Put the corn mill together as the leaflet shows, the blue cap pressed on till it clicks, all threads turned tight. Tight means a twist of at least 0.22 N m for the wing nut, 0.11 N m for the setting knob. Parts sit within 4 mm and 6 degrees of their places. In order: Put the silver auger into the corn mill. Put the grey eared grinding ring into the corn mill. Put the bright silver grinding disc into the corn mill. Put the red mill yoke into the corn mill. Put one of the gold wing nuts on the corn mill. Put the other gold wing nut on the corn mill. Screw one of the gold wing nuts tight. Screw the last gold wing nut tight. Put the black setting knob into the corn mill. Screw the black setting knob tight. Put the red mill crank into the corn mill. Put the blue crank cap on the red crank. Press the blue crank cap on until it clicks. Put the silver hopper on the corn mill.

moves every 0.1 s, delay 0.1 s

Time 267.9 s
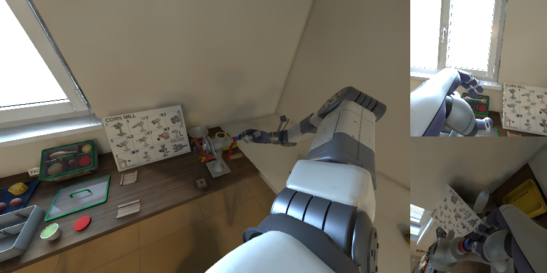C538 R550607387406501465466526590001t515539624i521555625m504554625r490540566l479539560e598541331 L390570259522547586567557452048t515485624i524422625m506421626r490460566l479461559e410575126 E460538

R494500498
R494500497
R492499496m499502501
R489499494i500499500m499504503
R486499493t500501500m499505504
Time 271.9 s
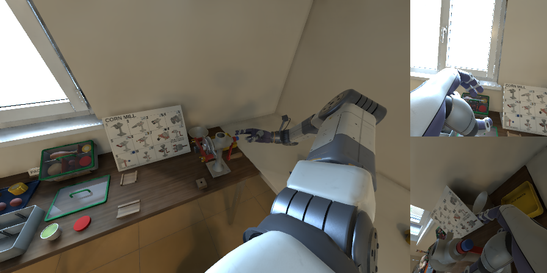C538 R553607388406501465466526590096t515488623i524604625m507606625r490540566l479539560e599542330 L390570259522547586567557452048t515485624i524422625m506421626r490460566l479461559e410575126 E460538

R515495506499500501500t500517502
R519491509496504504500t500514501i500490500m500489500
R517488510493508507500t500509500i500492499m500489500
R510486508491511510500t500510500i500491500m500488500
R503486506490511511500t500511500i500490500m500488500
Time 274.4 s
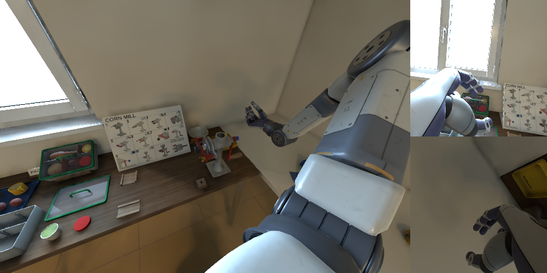C538 R560572406459445572494581558040t515519624i524574625m506575625r490540566l479539560e590507319 L390570259522547586567557452048t515485624i524422625m506421626r490460566l479461559e410575126 E460538

R498484505489512511500
R498483506489512511500
R498484506489512512500e494482486
R497484506490512512500e499486485
R498487505491510509500e500490487
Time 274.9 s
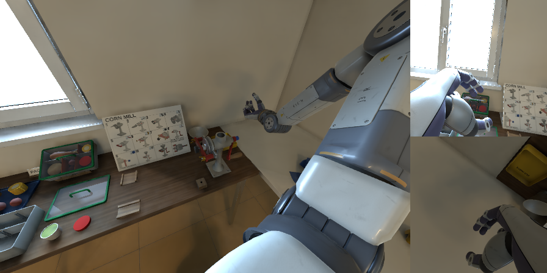C538 R560564410486454588488589544040t515519624i524574625m506575625r490540566l479539560e587498312 L390570259523547586567557452048t515485624i524422625m506421626r490460566l479461559e410575126 E460538

R499490504493507507500e499492491
R499494502496504504500e499496495
hold
hold
hold
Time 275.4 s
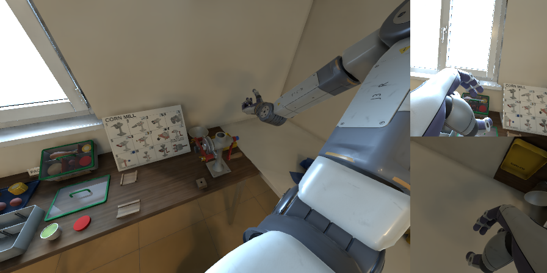C538 R560561411495459591485591540040t515519624i524574625m506575625r490540566l479539560e586496310 L390570259522547586567557452048t515485624i524422625m506421626r490460566l479461559e410575126 E460538

hold
R501500501500500501500
R503501505499501505500
R506502510498501510500
R508502515496501516500e516512499
R511504518494502521500e520516499
R513505522492503526500e523522499
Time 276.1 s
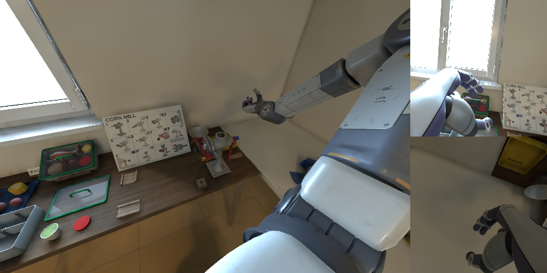C538 R563562415502462593471588537040t515519624i524574625m506575625r490540566l479539560e592501310 L390570259523547586567557452048t515485624i524422625m506421626r490460566l479461559e410575126 E460538

R514507525491503530500e527529500
R514509528489502534500e528535502
R512512529487502538500e528540504
R509516528485502541500e526546506
R505518527482502544500e522551509
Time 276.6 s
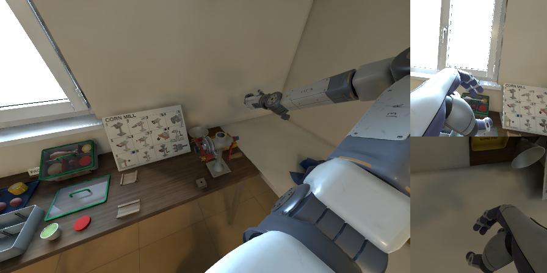C538 R570568428522488597427564524040t515519624i524574625m506575625r490540566l479539560e606518311 L390570259523547586567557452048t515485624i524422625m506421626r490460566l479461559e410575126 E460538

R499519526479501545500
R492521523477500546500e509555516
R484521519475499546500e502556520
R476521515472497545500e494554523
R468518511470496543500e486549526
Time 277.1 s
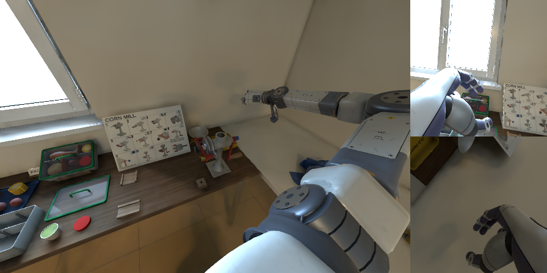C538 R566580439512540591401501512040t515519624i524574625m506575625r490540566l479539560e609545319 L390570259523547586567557452048t515485624i524422625m506421626r490460566l479461559e410575126 E460538

R461515506468494541500e480547528
R456510500467492538500e474541528
R453504496467490534500e468533528
R451498492468489530500
R452494488469488525500
